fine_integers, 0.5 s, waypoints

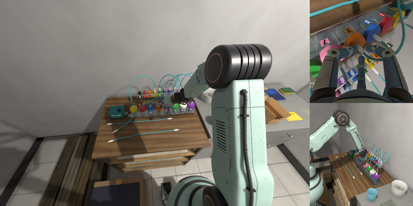R 554 109 928, 42 52 -75, 50 56 66, 26, tips 0 -20 147, 18 11 147, -18 11 147. Base. Head -6 50. Camera 47 202 1552, 64 -7 -77, -11 -99 0
55371,10886,92751,9644,25700,9909,2605,0,-2043,14658,1821,1094,14697,-1833,1104,14693,0,0,0,-1052,8718

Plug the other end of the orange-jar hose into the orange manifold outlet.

54709,10189,93430,9650,25707,9908,2675,0,-2085,14655,1884,1073,14666,-1901,1070,14662,0,3,3,-1059,8718
